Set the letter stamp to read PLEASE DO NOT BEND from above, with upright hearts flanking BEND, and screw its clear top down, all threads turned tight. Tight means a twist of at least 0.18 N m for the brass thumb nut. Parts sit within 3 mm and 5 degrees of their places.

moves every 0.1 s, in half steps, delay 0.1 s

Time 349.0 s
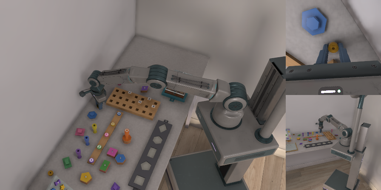C548 R452852537500600500447500585025e529759511

R498442501
R501420502500498500500
R510400504500496500500
R526398511500494500500e526420489
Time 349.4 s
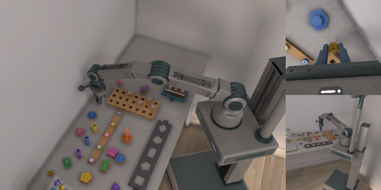C548 R453836538500600500445500584025e531749511

R552414526500492500500
R576440538500492500500
R595468547499492498500
R600488550499492498500
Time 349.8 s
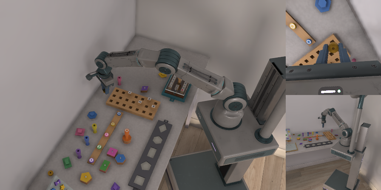C548 R467823545500600500441500580025e540729510

R603500551499492498500
R603500551502492499500
R603498551502492499500
R603498551499492498500e543454521
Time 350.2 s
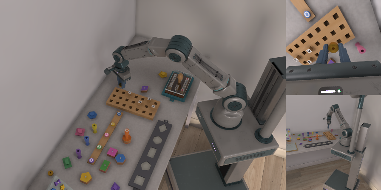C548 R489823555500600500436499577025e550716515

R603500551499492498500e542460524
R601500551500494500500e544462527
R603498551500494500500e546466529
R603498551500492500500
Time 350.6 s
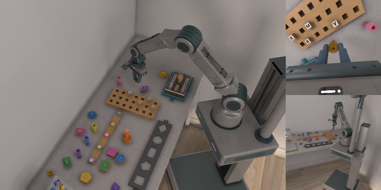C548 R511823566500600500432500573025e560707520

R603500551499492498500
R603500551499492498500
R601500551500492500500
R601498551500492500500
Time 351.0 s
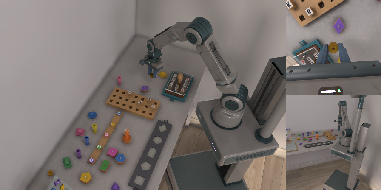C548 R535823578500600500427500569025e570702528

R603498551499492498500
R603500551500492500500
R603500551500492500500
R603500551502494499500e538492530
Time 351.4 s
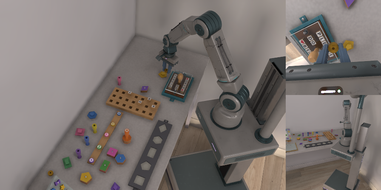C548 R554823588500600500424500565025e581699535

R600506550501494497500e533498532
R594518546499492498500e531506539
R573540535500492500500e520518548
R547556524500494500500
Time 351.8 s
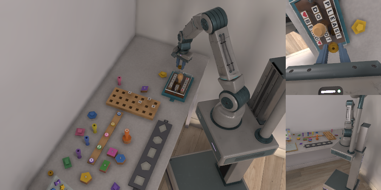C548 R573827597500600500420500560025e587700543

R520550511
R505534502
R502516499
R499504498
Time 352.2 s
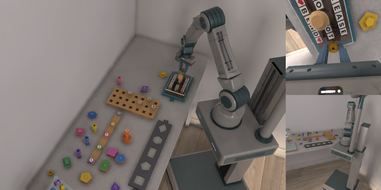C548 R576835598500600500420500559025e586704549

hold
hold
R500500500
R502502504
R505506507
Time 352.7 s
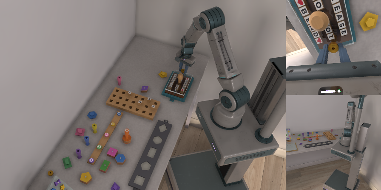C548 R576835599500600500420500560025e586704550

R506506508
R506506508
R502508506
R501510502
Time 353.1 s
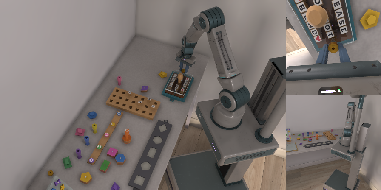C548 R577837600500600500420500559025e586706551

R500512500
R502512499
R502512499
R500510500
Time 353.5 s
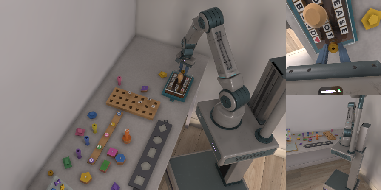C548 R577839600500600500420500560025e586707553

R500508500
hold
R500502500
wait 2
R500502500500512500500
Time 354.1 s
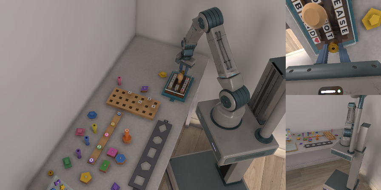C548 R577840600500600500420500560025e586708554

R500504500500528500500
R500504500500556500500
R500504500500586500500
R500504500500606500500e458512483
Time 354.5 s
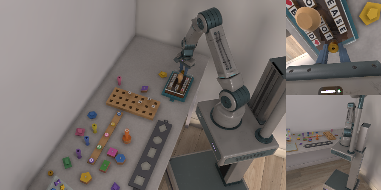C548 R577840600500600500440500580025e582708552

R500504500502612499500
R500504500502612499500
R500504500500612500500
R500504500500612500500
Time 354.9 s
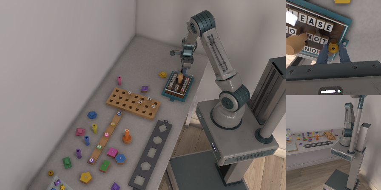C548 R577840600500600500516500599025e574711548

R500504500502612499500e453522480
R500502500502612499500
R500502500502612499500
R500502500500612500500
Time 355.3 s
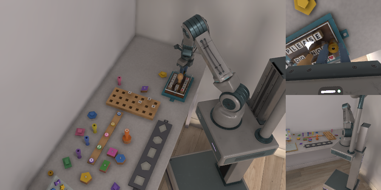C548 R577840600500600500582500557025e565715544

R501502502500612500500
R501502502499612498500e455532480
R501502502501612497500
R501502502501610497500
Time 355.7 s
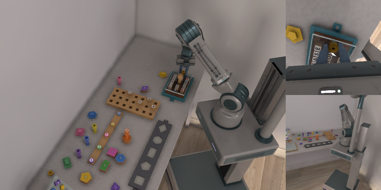C548 R577840600500600500598500480025e557721541

R501502502502610499500
R501502502502612499500
R501502502500612500500e463536485
R500502500500612500500
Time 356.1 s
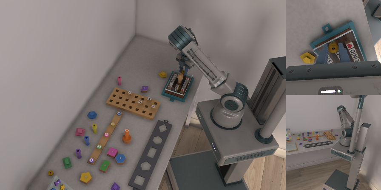C548 R577840600500600500554500416025e550727538

R500502500502612499500
R500502500501612497500
R502500499500612500500
R500500500502610499500e476534488
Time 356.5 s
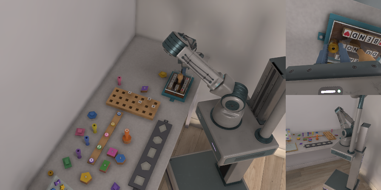C548 R577840600500600500476500403025e545733535

R500500500502608499500
R500500500500578500500
R501500502500536500500
hold
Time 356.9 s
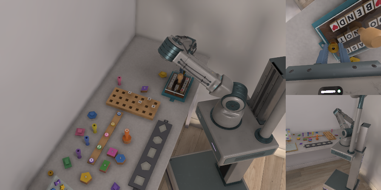C548 R577840600500600500422500437025e542737534

R500500500
R500500500500500500511
hold
hold
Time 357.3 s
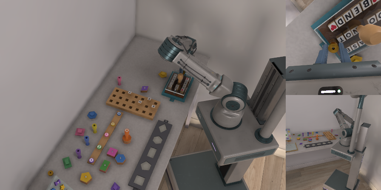C548 R577840600500600500422500438036e542737534

R500500500500488500500
R499498498500472500500
R499498498500444500500e506488500
R500498500500414500500
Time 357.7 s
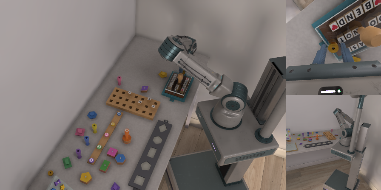C548 R577840600500600500431500428036e543735534

R500500500500396500500
R500500500500390500500e519472509
R502500499500390500500
R500500500500390500500
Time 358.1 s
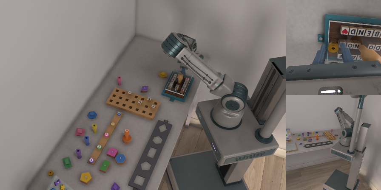C548 R577840600500600500499500400036e547730536

R500500500500390500500
R500500500500390500500e526474511
R500500500499390498500
R500500500497390499500
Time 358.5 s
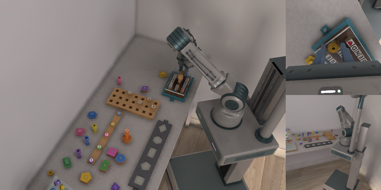C548 R577840600500600501571501430036e553724539

R500498500498390501500
R500498500500390500500e535472516
R500500500500390500500
R500500500500390500500
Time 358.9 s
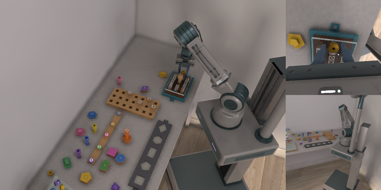C548 R577840600500600500600500503036e561718542

R502500499498390501500e535478518
R502500499498390501500
R500500500500390500500
R500500500500390500500
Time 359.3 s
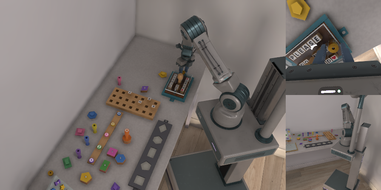C548 R577840600500600500560500580036e569713546

R500500500500392500500
R500500500500392500500
R500500500500390500500e534488514
R499500498500390500500
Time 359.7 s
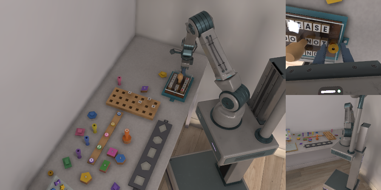C548 R577840600500600500494500600036e577710550

R499500498500390500500
R500498500500390500500
R501500502498392501500
R500500500498392501500
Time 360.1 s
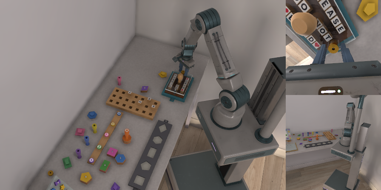C548 R577840600500600500424500564036e586708554

R502500499500390500500e548494521
R501500497500392500500e565496527
R500500500500424500500
R499500503500466500500
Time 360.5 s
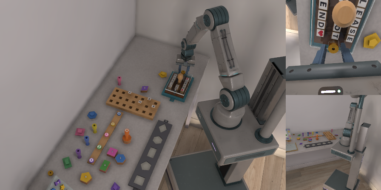C548 R577840600500600500400500493036e597707558

Re510500504
R500500500
hold
R500500500500500500464
